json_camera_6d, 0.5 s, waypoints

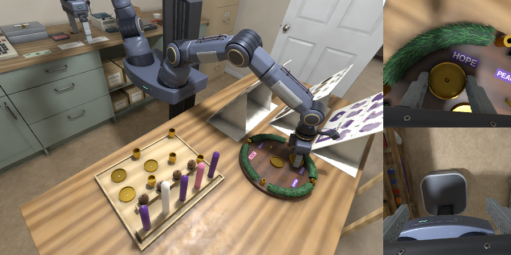R -441 -376 775, -9 71 70, -71 -53 46, 110. L 424 126 778, 11 77 62, -41 61 -68, 53. Base. Camera 643, 9 -71 -69
{"right": {"position": [-0.441, -0.376, 0.775], "rotation": [-0.696, 0.457, -0.553, -0.713, -0.532, 0.457], "gripper": 0.110}, "left": {"position": [0.424, 0.126, 0.778], "rotation": [0.907, 0.181, -0.380, -0.408, 0.606, -0.683], "gripper": 0.053}, "base": [0.000, 0.000, 0.000]}

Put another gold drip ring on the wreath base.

{"right": {"position": [-0.441, -0.376, 0.775], "rotation": [-0.696, 0.457, -0.554, -0.713, -0.531, 0.458], "gripper": 0.110}, "left": {"position": [0.424, 0.135, 0.787], "rotation": [0.907, 0.181, -0.380, -0.407, 0.606, -0.683], "gripper": 0.043}, "base": [0.000, 0.000, 0.000]}
